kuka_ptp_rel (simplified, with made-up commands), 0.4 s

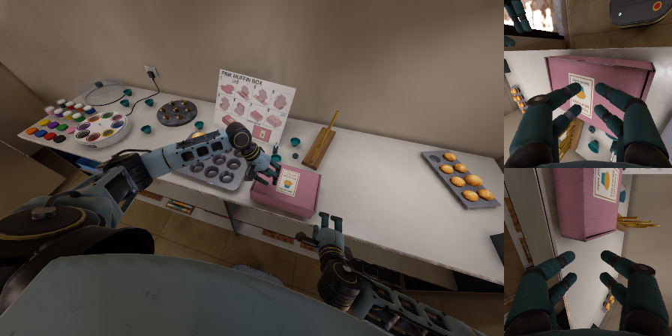R joints 16 54 -80 139 -29 -84 89, 351 -151 140, 79 -3 -62, 62 -2 79, 35, tips 18 -25 131, 19 26 131, -19 26 131, -19 -25 131. L joints 44 39 -59 100 78 -69 -45, 457 56 154, 1 -53 -85, 3 85 -53, 18, tips 19 17 131, 19 -17 131, -19 -17 131, -19 17 131. Torso joints 884. Base. Head 18 55. Camera 121 22 693, 54 18 -82, 31 -95 0

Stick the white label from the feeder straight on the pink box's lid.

R: GRIP(34.3)
L: PTP_REL {A1 -0.03, A2 11.83, A3 3.80, A4 7.87, A5 4.00, A6 -4.99, A7 -1.69}
L: GRIP(18.5)
